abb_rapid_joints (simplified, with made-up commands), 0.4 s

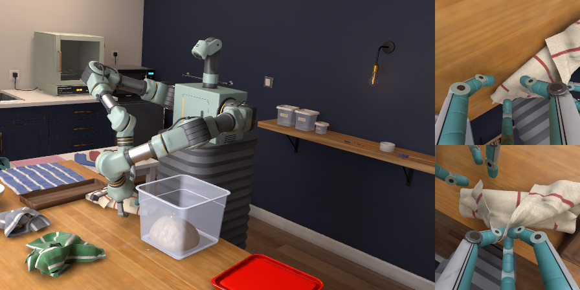R joints 109 17 -124 118 -104 50 -2, 411 -10 976, 3 24 -97, -8 -97 -24, 0, tips 0 -9 145, 6 4 143, -5 4 143. L joints 92 20 -119 66 -70 94 -76, 487 101 945, -50 -29 -82, 24 -95 19, 50, tips 0 33 146, 29 -16 147, -28 -17 147. Torso joints 434. Base. Camera 1332 1321 1579, -70 -67 -25, -70 70 9
T_ROB_R: MoveAbsJ [108.9,17.4,-124.4,117.9,-103.5,50.4,-1.8], v10, fine, tool0;
T_ROB_R: g_MoveTo 0.0;
T_ROB_R: Set_thumb [0.0,-9.3,144.7];
T_ROB_R: Set_index [6.1,3.7,143.5];
T_ROB_R: Set_middle [-5.0,4.3,143.3];
T_ROB_L: MoveAbsJ [91.7,20.2,-119.2,66.1,-70.4,94.3,-76.1], v10, fine, tool0;
T_ROB_L: g_MoveTo 49.9;
T_ROB_L: Set_thumb [0.0,33.0,146.4];
T_ROB_L: Set_index [28.6,-16.4,146.6];
T_ROB_L: Set_middle [-28.4,-16.7,146.6];
Set_torso [433.6];
Set_base [0.0,0.0,0.0];

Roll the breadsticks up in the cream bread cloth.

T_ROB_R: MoveAbsJ [108.9,17.4,-124.4,117.9,-103.5,50.4,-1.9], v10, fine, tool0;
T_ROB_R: Set_thumb [0.0,-1.4,140.7];
T_ROB_R: Set_index [-1.5,-1.4,138.6];
T_ROB_R: Set_middle [1.5,-1.2,138.9];
T_ROB_L: MoveAbsJ [91.9,21.3,-117.9,74.3,-70.3,88.8,-68.0], v100, fine, tool0;
T_ROB_L: g_MoveTo 50.0;
T_ROB_L: Set_thumb [0.0,33.3,146.4];
T_ROB_L: Set_index [28.6,-16.1,146.6];
T_ROB_L: Set_middle [-28.4,-16.8,146.5];
Set_base [0.1,0.0,0.0];
